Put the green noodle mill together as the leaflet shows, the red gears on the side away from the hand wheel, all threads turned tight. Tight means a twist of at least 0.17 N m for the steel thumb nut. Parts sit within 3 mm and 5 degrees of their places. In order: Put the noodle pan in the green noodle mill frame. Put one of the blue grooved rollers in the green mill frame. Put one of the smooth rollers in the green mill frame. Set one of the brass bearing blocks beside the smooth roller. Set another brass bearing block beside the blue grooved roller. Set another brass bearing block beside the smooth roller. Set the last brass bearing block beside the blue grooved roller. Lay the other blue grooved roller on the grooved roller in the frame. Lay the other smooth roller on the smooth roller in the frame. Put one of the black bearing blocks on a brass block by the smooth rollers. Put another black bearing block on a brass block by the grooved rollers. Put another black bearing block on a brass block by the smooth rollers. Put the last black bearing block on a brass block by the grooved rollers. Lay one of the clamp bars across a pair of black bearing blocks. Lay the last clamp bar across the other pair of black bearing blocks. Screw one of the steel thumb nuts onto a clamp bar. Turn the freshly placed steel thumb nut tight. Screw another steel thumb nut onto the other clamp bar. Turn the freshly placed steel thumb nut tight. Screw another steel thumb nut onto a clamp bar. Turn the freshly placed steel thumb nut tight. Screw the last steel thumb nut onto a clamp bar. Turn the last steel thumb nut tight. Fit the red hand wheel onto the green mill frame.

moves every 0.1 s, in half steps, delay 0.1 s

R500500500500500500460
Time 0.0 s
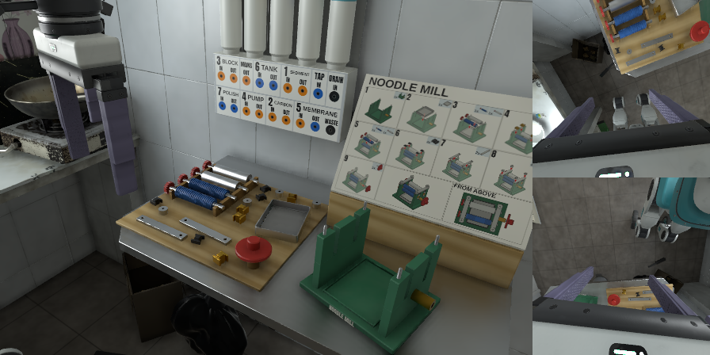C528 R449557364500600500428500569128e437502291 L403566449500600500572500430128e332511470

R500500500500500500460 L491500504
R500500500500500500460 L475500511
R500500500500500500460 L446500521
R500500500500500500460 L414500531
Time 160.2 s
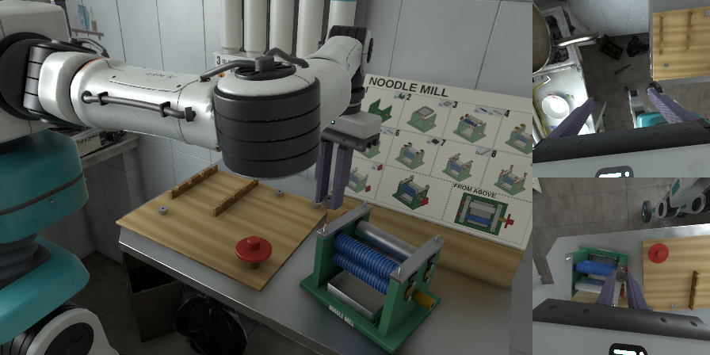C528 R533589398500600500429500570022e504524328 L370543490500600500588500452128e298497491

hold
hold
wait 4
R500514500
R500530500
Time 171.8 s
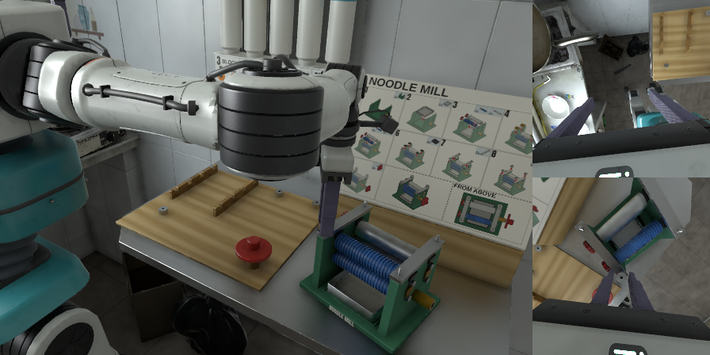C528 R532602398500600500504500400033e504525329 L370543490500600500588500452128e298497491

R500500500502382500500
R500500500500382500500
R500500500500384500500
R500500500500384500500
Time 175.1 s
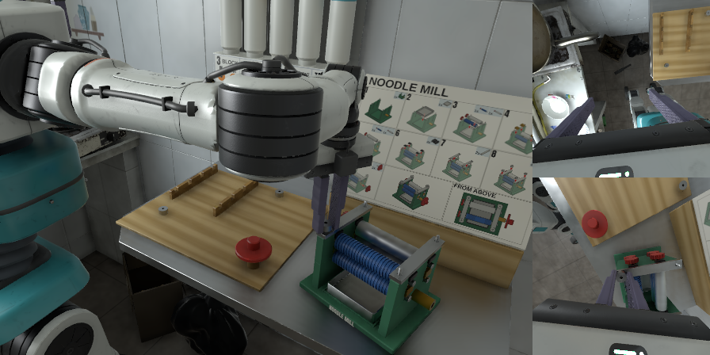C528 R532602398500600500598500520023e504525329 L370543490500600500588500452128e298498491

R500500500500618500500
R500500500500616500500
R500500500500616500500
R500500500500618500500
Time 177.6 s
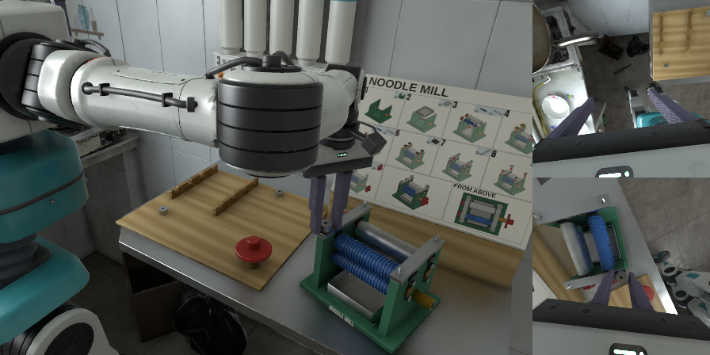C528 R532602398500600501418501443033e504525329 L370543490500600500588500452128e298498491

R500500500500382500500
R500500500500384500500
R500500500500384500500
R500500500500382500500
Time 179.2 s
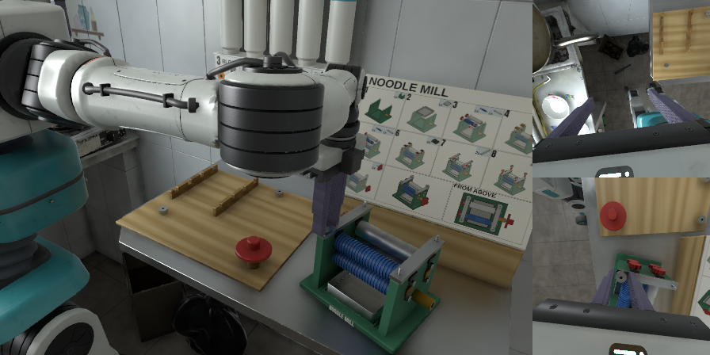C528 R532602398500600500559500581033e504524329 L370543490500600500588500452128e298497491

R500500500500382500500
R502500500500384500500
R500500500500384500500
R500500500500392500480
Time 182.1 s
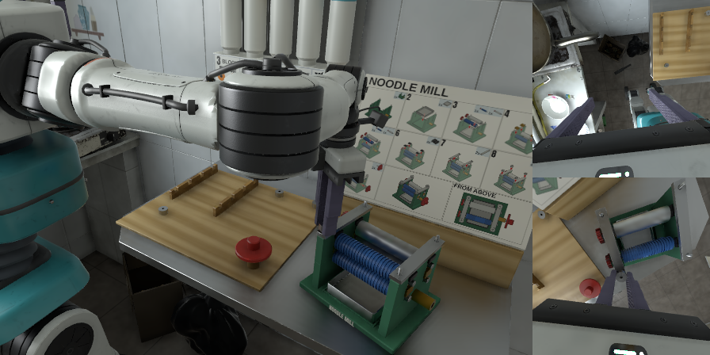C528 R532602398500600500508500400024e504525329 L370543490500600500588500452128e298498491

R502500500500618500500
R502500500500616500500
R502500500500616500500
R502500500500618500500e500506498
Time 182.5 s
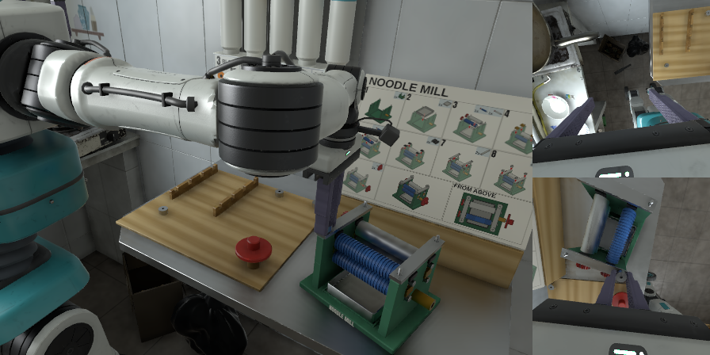C528 R532602398500600501435500424024e504524329 L370543490500600500588500452128e298498491

R502500500500610500500
R502500500500566500500
R500500500500522500500
hold
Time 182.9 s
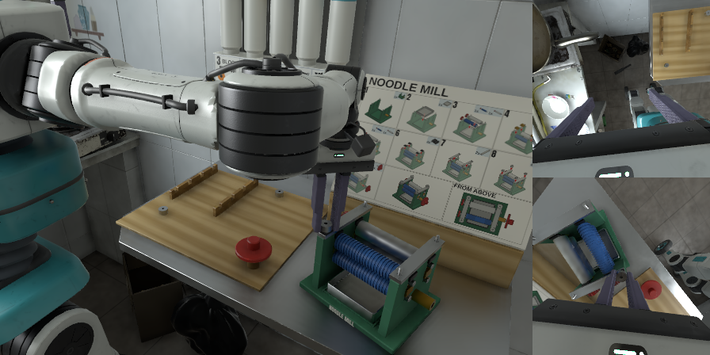C528 R532602398500600501401500487024e504525329 L370543490500600500588500452128e298497491

hold
R500500500500500500510
hold
hold
hold
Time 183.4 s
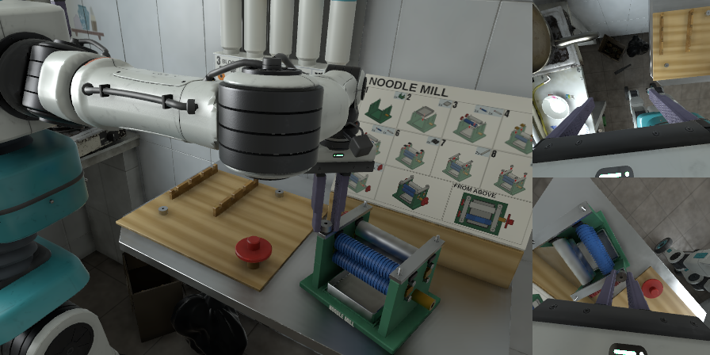C528 R532602398500600501401500489034e504525329 L370543490500600500588500452128e298497491

R500500500500492500500
R500500500500452500500
R500500500500412500500
R500500500500396500500
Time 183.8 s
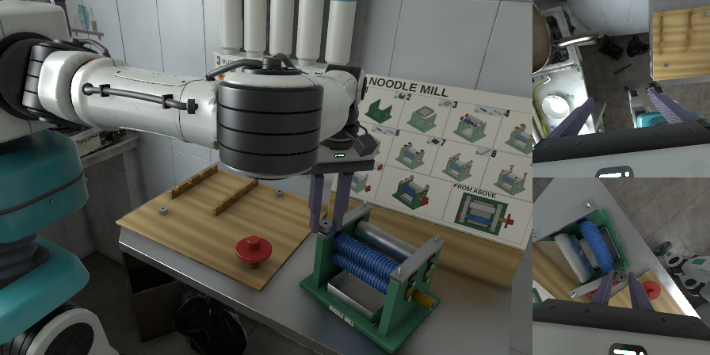C528 R532602398500600501404500473034e504525329 L370543490500600500588500452128e298497491

R500500498500392500500
R500500500500390500500
R500500500500392500500
R500500500500392500500e500506498
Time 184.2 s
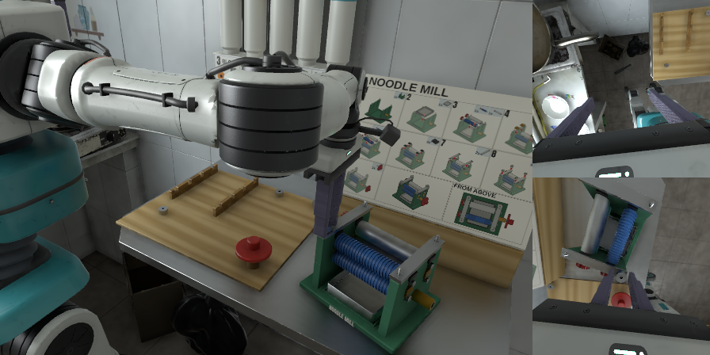C528 R532602398500600500464500407034e504524329 L370543490500600500588500452128e298497491

R500500500500392500500
R500500500500392500500
R500502500500390500500
R500500500500390500500
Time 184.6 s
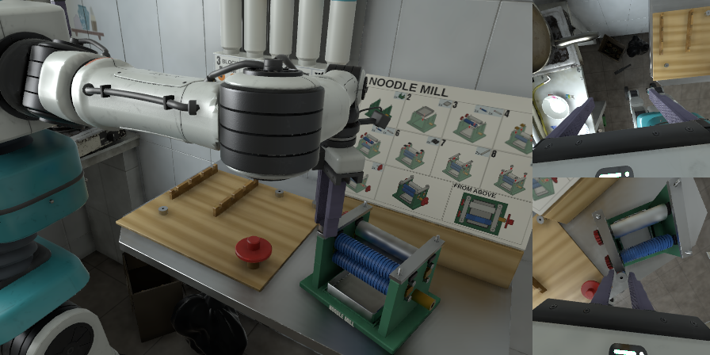C528 R532602398500600500535500406034e504525329 L370543490500600500588500452128e298497491

R500500500500392500500
R500500500500392500500
R500500500502392500500
R500500500502392500500
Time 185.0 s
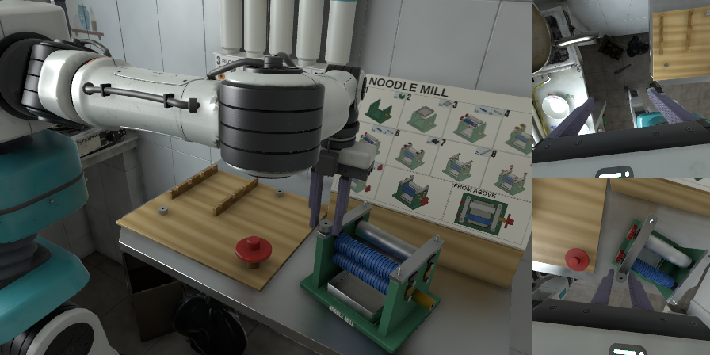C528 R532602398500600500593500464034e504525329 L370543490500600500588500452128e298497491

R500500500500392500500e500508498
R500500500500390500500
R500498500500390500500
R500500498500392500500
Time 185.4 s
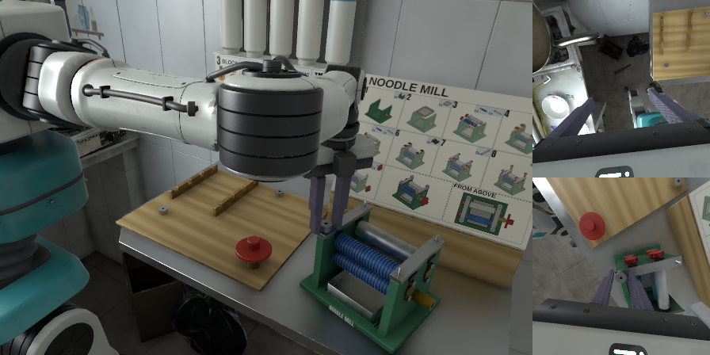C528 R532602398500600501584499554034e504525329 L370543490500600500588500452128e298498491

R500500500500392500500
R500500500500392500500
R500500500500392500500
R500500500500392500500
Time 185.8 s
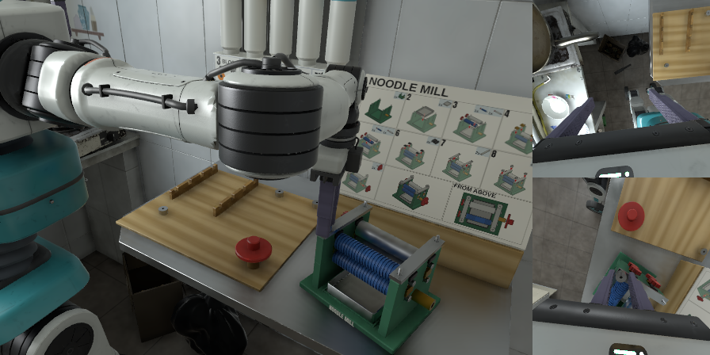C528 R532602398500600501526499596034e504525329 L370543490500600500588500452128e298498491

R500500500500398500479
R500500500500438500500
R500500500498480500500
hold
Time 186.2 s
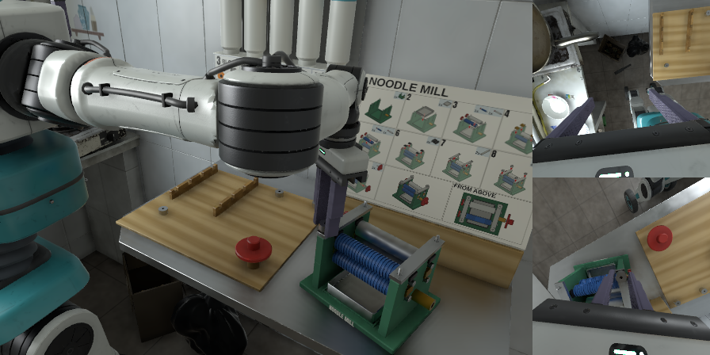C528 R532602398500600501459499591023e504524329 L370543490500600500588500452128e298498491

R500500500500508500500
R500500500500548500500
R500500500500590500500e500508498
R500500500500608500500
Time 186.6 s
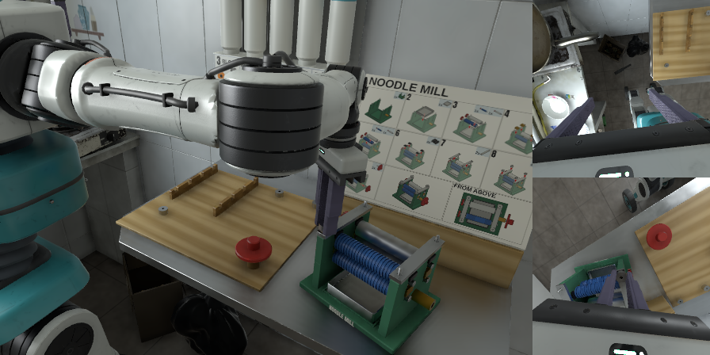C528 R532602398500600500483500599022e504525329 L370543490500600500588500452128e298498491

R500500500500612500500
R500500500500612500500
R500500500500612500500
R500500500500612500500
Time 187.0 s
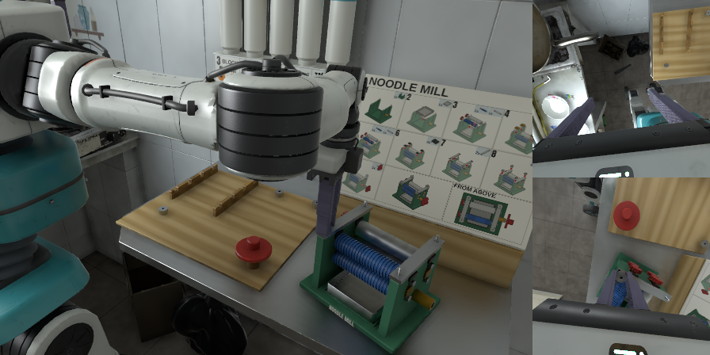C528 R532602398500600501554500584022e504525329 L370543490500600500588500452128e298498491

R500500500500610500500
R500500500498610500500
R500500500500612500500
R500500500500612500500
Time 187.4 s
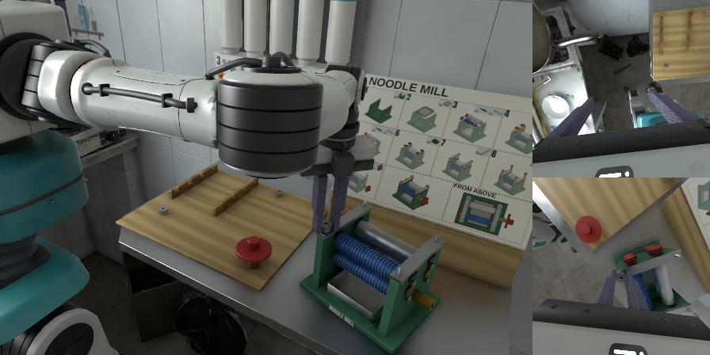C528 R532602398500600500600500503022e504524329 L370543490500600500588500452128e298498491

R500500500500612500500e502508500
R500500500500612500500
R500500500500612500500
R500500500500612500500
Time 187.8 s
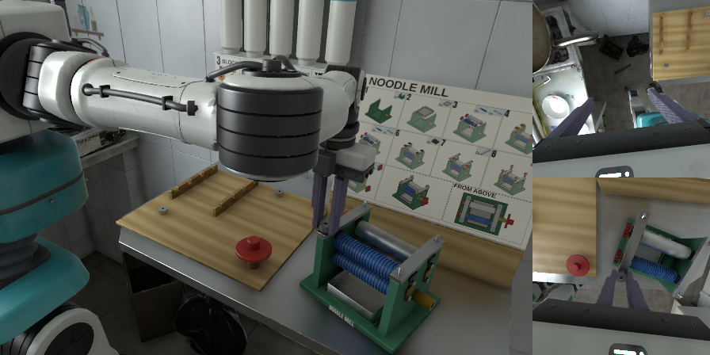C528 R532602398500600500575500434022e504525329 L370543490500600500588500452128e298497491

R500500500500612500500
R500500500500612500500
R500500500500612500500
R500500500500612500500
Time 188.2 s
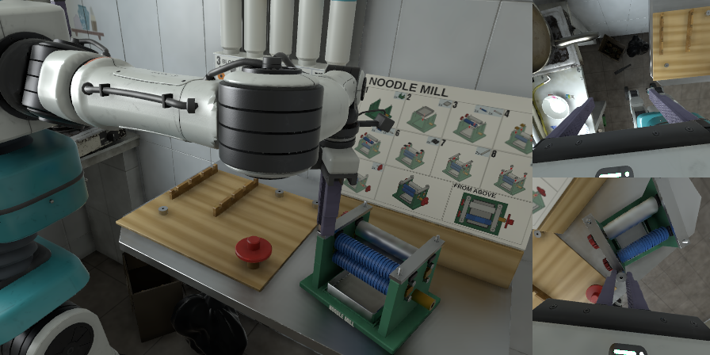C528 R532602398500600500499500400022e504524329 L370543490500600500588500452128e298497491

R500500500500604500500
R502500500500566500500
R502500500500526500500
R500500500500508500500
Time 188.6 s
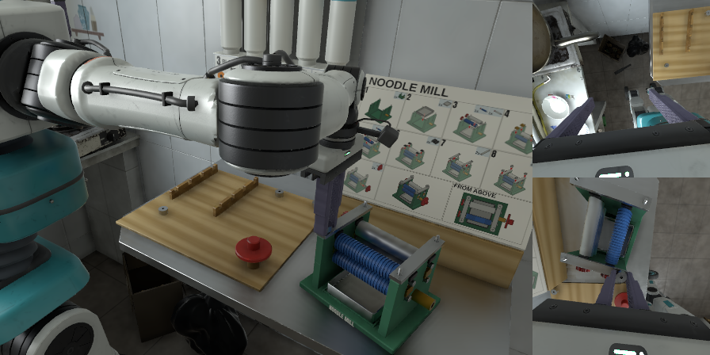C528 R532602398500600500436500423024e504524329 L370543490500600500588500452128e298497491

hold
R500500500500502500510
hold
hold
hold
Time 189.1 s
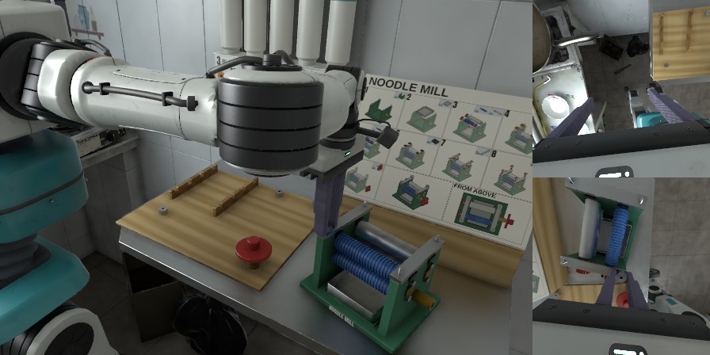C528 R532602398500600500434500425025e504524329 L370543490500600500588500452128e298497491

hold
hold
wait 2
R500484500
R498468502
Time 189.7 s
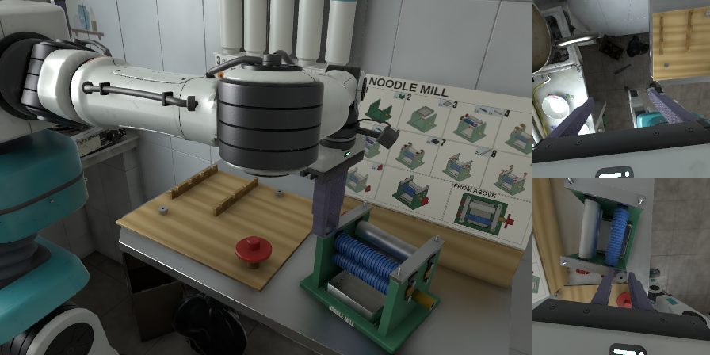C528 R532602398500600500434500425034e504524329 L370543490500600500588500452128e298497491

R486462509500494500500e500508498
R469466522500484500500
R442480541500472500500
R417498556500460502503
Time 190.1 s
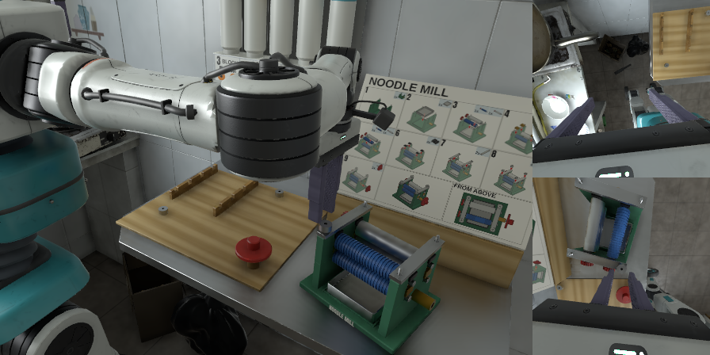C528 R527594401501600501440501420034e505526330 L370543490500600500588500452128e298497491

R400514567500452500500
R393526571500450500500
R393530573500450502500
R393532573500448502504
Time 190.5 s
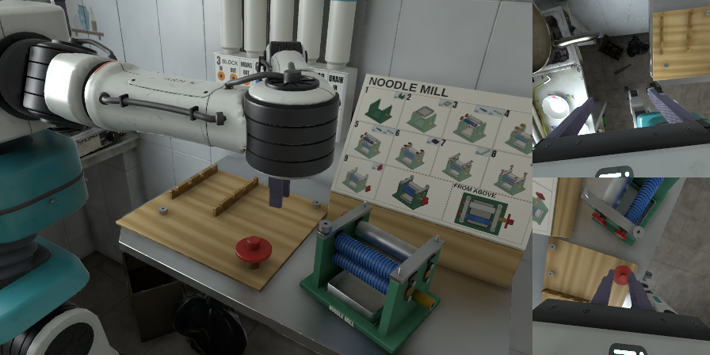C528 R505598416501600500473500404037e512532344 L370543490500600500588500452128e298497491

R391534573500448500500
R391534573500450500500e517552622
R393532573500450502500e505546630
R393532573502448502500
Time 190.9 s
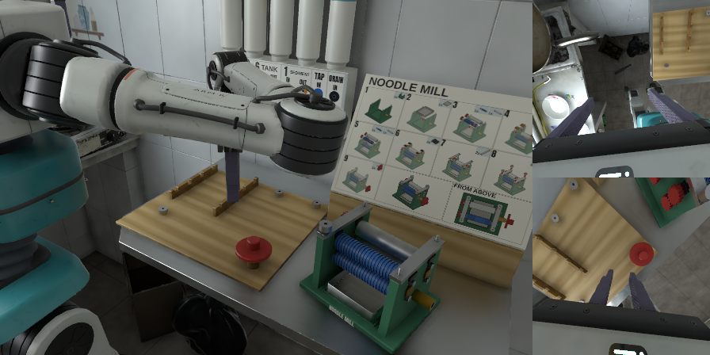C528 R480605433501600499513499401038e516544371 L370542490500600500588500452128e298497491

R391532573502448500500
R391534573502450500500
R393538573502450502500
R395546570502452502500
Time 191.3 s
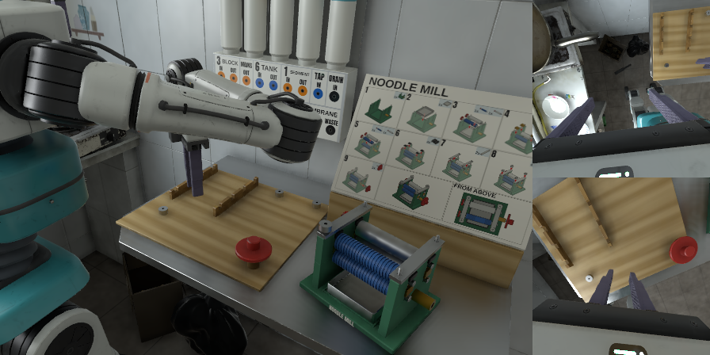C528 R459612447501600500546499411038e511552394 L370543490500600500588500452128e298497491

R410558559502458502500
R428566548502466500500e448528563
R457560530502480500500
R481548514502492502500
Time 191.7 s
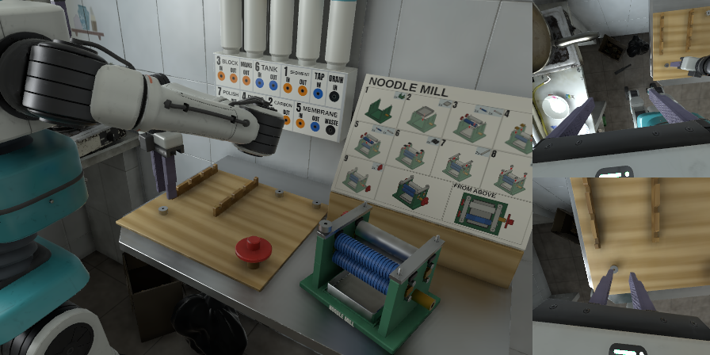C528 R439624460501600499572499431038e498560414 L370543490500600500588500452128e298497491

R495534505502498502500
R500518502
R500508498
hold
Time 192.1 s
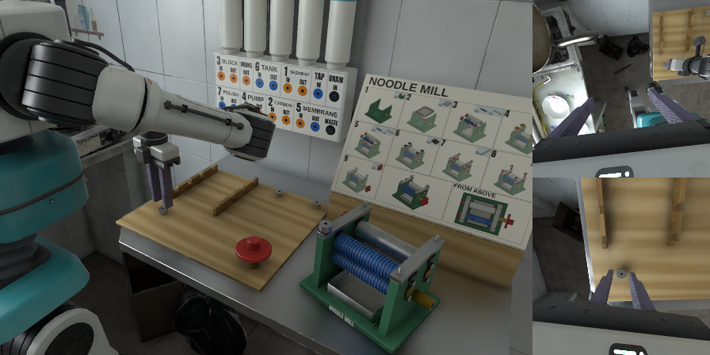C528 R436632462500600500575500434038e495563415 L370543490500600500588500452128e298497491

R502500500
hold
hold
hold
R500514500
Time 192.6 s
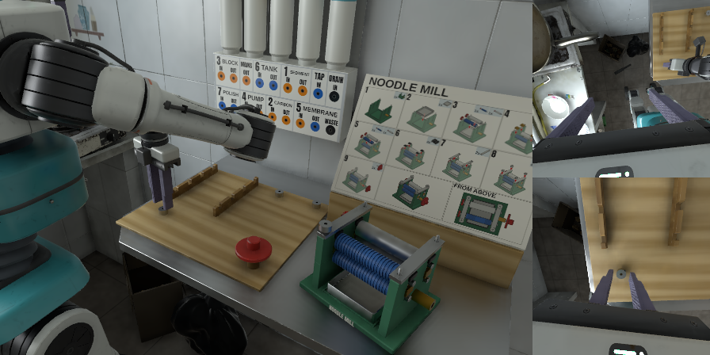C528 R437632462500600500575500434038e495563415 L370543490500600500588500452128e298497491

R500528500
R498526500
R498518500
hold
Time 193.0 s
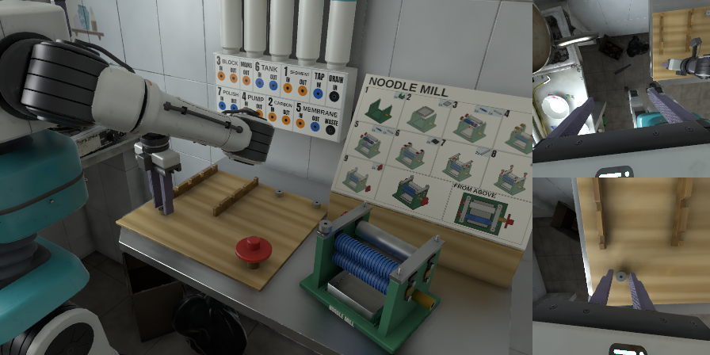C528 R437637462500600500575500434038e495565415 L370543490500600500588500452128e298497491

hold
R502500500500500500463
hold
R500500500
hold
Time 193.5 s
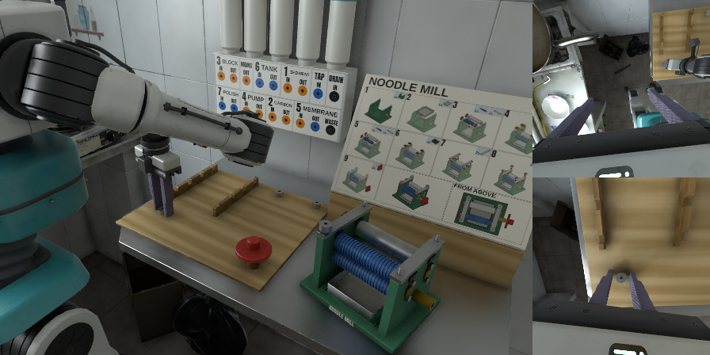C528 R437638462500600500575500434038e495565414 L370543490500600500588500452128e298497491

hold
hold
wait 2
R500486498
R507470497500496500500
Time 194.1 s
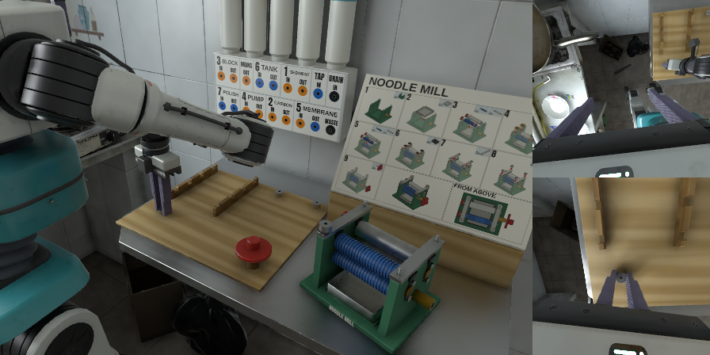C528 R437638462500600500575500434022e495565414 L370543490500600500588500452128e298497491

R527456489500488500500
R550448476500476500500
R580446462498464500500
R598448453498456500500
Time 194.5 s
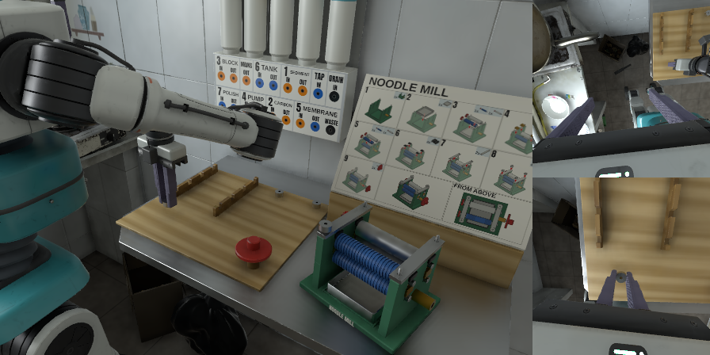C528 R443629459500600501581501441022e500560410 L370543490500600500588500452128e298497491

R607452449498450500500
R612458446498448500500
R614462446498448500500
R612464446498448500500
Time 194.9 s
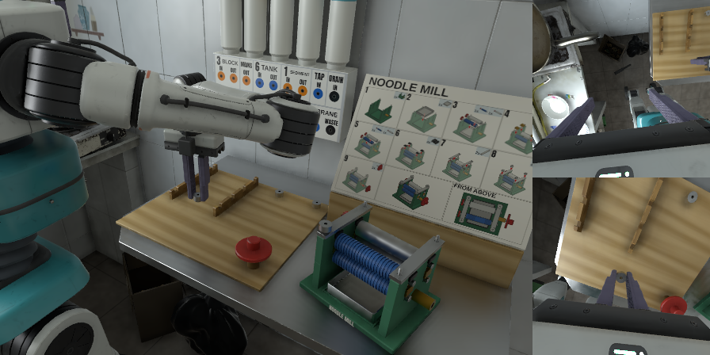C528 R466618448500600501597500475022e513548389 L370543490500600500588500452128e298498491

R612464446500446500500
R614466444500446500500
R614464446498446500500
R614464446498446498500
